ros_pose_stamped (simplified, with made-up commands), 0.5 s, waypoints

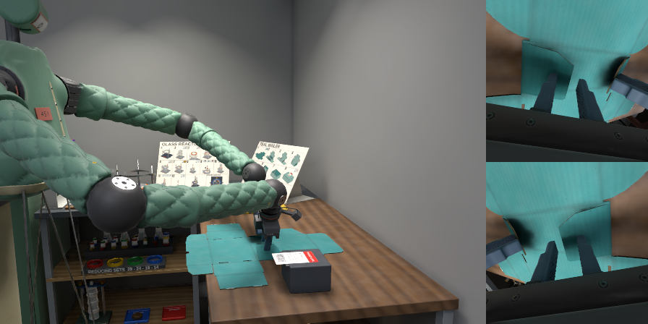R 841 -15 40, -8 44 -90, 15 -88 -45, 30. L 823 102 41, 7 -44 -90, 15 -88 44, 30. Base. Camera 790 -1261 503, -2 99 -15, 100 1 -2
right_pose: {position: {x: 0.8411, y: -0.0153, z: 0.0402}, orientation: {x: -0.970, y: -0.084, z: 0.019, w: 0.228}}
right_gripper: {position: 0.0298}
left_pose: {position: {x: 0.8227, y: 0.1019, z: 0.0410}, orientation: {x: 0.970, y: 0.081, z: 0.019, w: 0.227}}
left_gripper: {position: 0.0297}
base: {forward: 0.0000, left: 0.0000, turn_left: 0.000}

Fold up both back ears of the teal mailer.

right_pose: {position: {x: 0.8403, y: -0.0119, z: 0.0335}, orientation: {x: -0.971, y: -0.084, z: 0.018, w: 0.224}}
right_gripper: {position: 0.0299}
left_pose: {position: {x: 0.8230, y: 0.0988, z: 0.0343}, orientation: {x: 0.971, y: 0.081, z: 0.017, w: 0.224}}
left_gripper: {position: 0.0298}
